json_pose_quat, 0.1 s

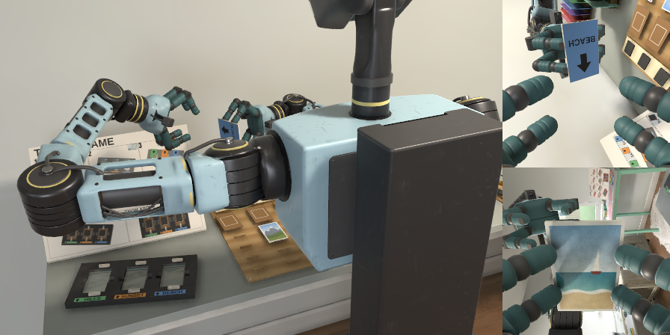R 484 133 294, -33 95 -2, -5 -3 -100, 39, tips 19 -28 113, 19 27 113, -19 27 113, -19 -28 113. L 452 229 343, 31 -83 -46, -12 45 -89, 45, tips 19 31 115, 19 -31 115, -19 -31 115, -19 31 115. Base. Camera -619 423 726, 86 -27 -42, -32 -95 -5
{"right": {"position": [0.484, 0.133, 0.294], "rotation": [0.688, -0.706, -0.098, 0.136], "gripper": 0.039, "thumb": [0.019, -0.028, 0.113], "index": [0.019, 0.027, 0.113], "middle": [-0.019, 0.027, 0.113], "ring": [-0.019, -0.028, 0.113]}, "left": {"position": [0.452, 0.229, 0.343], "rotation": [0.104, -0.135, 0.844, -0.508], "gripper": 0.045, "thumb": [0.019, 0.031, 0.115], "index": [0.019, -0.031, 0.115], "middle": [-0.019, -0.031, 0.115], "ring": [-0.019, 0.031, 0.115]}, "base": [0.000, 0.000, 0.000]}

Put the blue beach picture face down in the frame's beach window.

{"right": {"position": [0.501, 0.134, 0.352], "rotation": [0.792, -0.581, -0.106, 0.155], "gripper": 0.024, "thumb": [0.019, -0.027, 0.113], "index": [0.019, 0.024, 0.111], "middle": [-0.019, 0.024, 0.111], "ring": [-0.019, -0.023, 0.111]}, "left": {"position": [0.475, 0.160, 0.375], "rotation": [0.108, -0.159, 0.811, -0.553]}}
